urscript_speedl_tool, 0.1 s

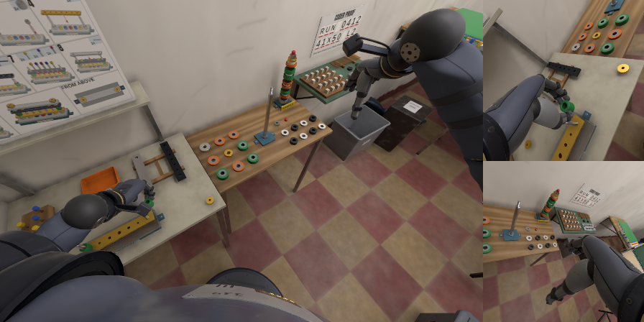R 294 332 432, 0 100 0, 18 0 98, 96, tips 15 -12 123, 21 106 124, 4 106 125, -13 107 122, -28 104 102. L -297 578 247, 0 100 0, -3 0 -100, 18, tips 15 -30 124, 24 -63 125, 6 -63 125, -10 -41 57, -22 -41 51. Base. Camera 1520, 0 82 57, 100 0 0

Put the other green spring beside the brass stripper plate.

speedl(in_tool([0.000, 0.000, 0.000, 0.00, 0.00, 0.00]), a=5) # right
rq_move(0) # right
set_thumb([0.000, 0.000, 0.000]) # right
set_index([0.000, 0.000, 0.000]) # right
set_middle([0.000, 0.000, 0.000]) # right
set_ring([0.000, 0.000, 0.000]) # right
set_little([0.000, 0.000, 0.000]) # right
speedl(in_tool([-0.085, 0.047, 0.015, 0.02, 0.00, 0.31]), a=5) # left
rq_move(246) # left
set_thumb([0.000, 0.000, 0.000]) # left
set_index([0.000, 0.000, 0.000]) # left
set_middle([0.000, 0.000, 0.000]) # left
set_ring([0.000, 0.000, 0.000]) # left
set_little([0.000, 0.000, 0.000]) # left
set_base([0.000, 0.000, 0.00])
